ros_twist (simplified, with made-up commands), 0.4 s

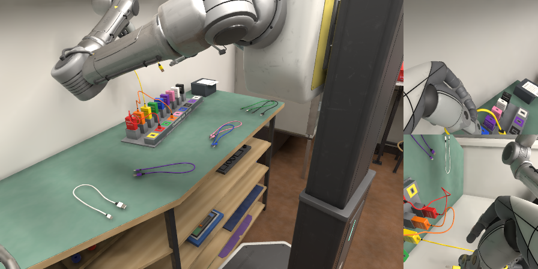R 606 -62 1122, 79 26 -55, -30 95 1, 11, tips 15 31 134, 17 70 136, 7 47 80, -11 44 72. L 708 27 1198, -14 -56 -82, -97 23 1, 0, tips 19 -45 122, 20 -56 124, 7 -48 68, -11 -46 60. Base. Camera -247 642 1373, 63 -62 -48, -72 -69 -4

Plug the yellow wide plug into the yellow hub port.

right_twist: {linear: {x: 0.014, y: -0.013, z: 0.053}, angular: {x: 0.00, y: -0.06, z: -0.06}}
right_gripper: {position: 0.011}
right_thumb: {thumb_x: 0.000, thumb_y: 0.000, thumb_z: 0.000}
right_index: {index_x: 0.000, index_y: 0.000, index_z: 0.000}
right_middle: {middle_x: 0.000, middle_y: 0.000, middle_z: 0.000}
right_ring: {ring_x: 0.000, ring_y: 0.000, ring_z: 0.000}
left_twist: {linear: {x: 0.001, y: 0.000, z: -0.001}, angular: {x: 0.00, y: 0.00, z: 0.00}}
left_gripper: {position: 0.000}
left_thumb: {thumb_x: 0.000, thumb_y: 0.000, thumb_z: 0.000}
left_index: {index_x: 0.000, index_y: 0.000, index_z: 0.000}
left_middle: {middle_x: 0.000, middle_y: 0.000, middle_z: 0.000}
left_ring: {ring_x: 0.000, ring_y: 0.000, ring_z: 0.000}
cmd_vel: {linear: {x: 0.000, y: 0.000}, angular: {z: 0.000}}
